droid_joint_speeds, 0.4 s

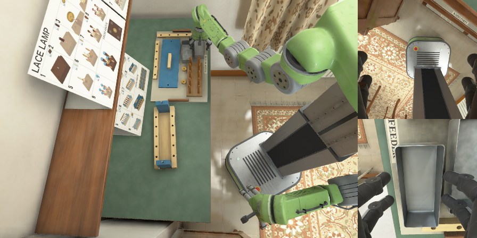R joints 88 43 2 47 145 112 87, 125 -763 61, 0 0 -100, 86 -51 0, 69, tips 19 -42 147, 18 42 147, -18 43 147, -18 -42 146. L joints -16 -56 97 79 105 164 -148, 373 118 222, 0 0 -100, 0 -100 0, 126, tips 18 74 147, 18 -74 147, -18 -74 147, -18 74 147. Torso joints 792. Base. Camera 559 -8 1213, -9 -33 -94, -88 46 -8

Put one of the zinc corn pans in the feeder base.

[0.02, -0.05, 0.03, 0.04, -0.02, 0.04, -0.04, 0.45, 0.000, 0.000, 0.000, 0.000, 0.000, 0.000, 0.000, 0.000, 0.000, 0.000, 0.000, 0.000, 0.00, 0.00, 0.00, 0.00, 0.00, 0.00, 0.00, 0.00, 0.000, 0.000, 0.000, 0.000, 0.000, 0.000, 0.000, 0.000, 0.000, 0.000, 0.000, 0.000, 0.000, 0.000, 0.000, 0.000]
